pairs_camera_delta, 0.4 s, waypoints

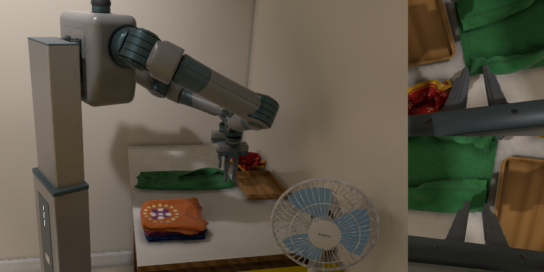R 113 184 1728, -6 91 40, 99 -1 16, 25. L 94 138 1858, -5 96 29, -99 0 -17, 27. Base. Camera 1539, 5 -95 -32

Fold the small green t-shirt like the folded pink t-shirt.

R: position x=-2 y=+23 z=+6 rotation rx=-0.2 ry=+0.2 rz=-0.5 | L: position x=-4 y=+24 z=+8 rotation rx=-0.2 ry=-0.1 rz=-0.1 | base forward=+0 left=+0 turn_left=+0.0
